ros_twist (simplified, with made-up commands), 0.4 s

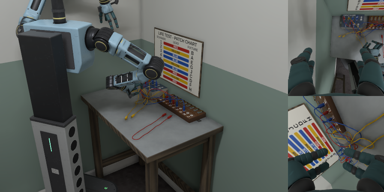R 353 -301 136, 78 -47 -42, -5 62 -79, 31, tips 19 -24 109, 19 23 109, -19 23 109, -19 -23 109. L 446 -61 500, 29 2 -96, -51 -84 -17, 112, tips 19 66 131, 19 -66 131, -19 -66 131, -19 66 131. Base. Camera -1132 -926 853, 84 34 -43, 37 -93 -2

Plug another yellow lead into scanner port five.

right_twist: {linear: {x: -0.026, y: 0.100, z: -0.063}, angular: {x: 1.43, y: -0.25, z: -1.13}}
right_gripper: {position: 0.031}
right_thumb: {thumb_x: 0.000, thumb_y: 0.000, thumb_z: 0.000}
right_index: {index_x: 0.000, index_y: 0.000, index_z: 0.000}
right_middle: {middle_x: 0.000, middle_y: 0.000, middle_z: 0.000}
right_ring: {ring_x: 0.000, ring_y: 0.000, ring_z: 0.000}
left_twist: {linear: {x: 0.000, y: 0.000, z: 0.000}, angular: {x: 0.00, y: 0.00, z: 0.00}}
left_gripper: {position: 0.112}
left_thumb: {thumb_x: 0.000, thumb_y: 0.000, thumb_z: 0.000}
left_index: {index_x: 0.000, index_y: 0.000, index_z: 0.000}
left_middle: {middle_x: 0.000, middle_y: 0.000, middle_z: 0.000}
left_ring: {ring_x: 0.000, ring_y: 0.000, ring_z: 0.000}
cmd_vel: {linear: {x: 0.000, y: 0.000}, angular: {z: 0.000}}
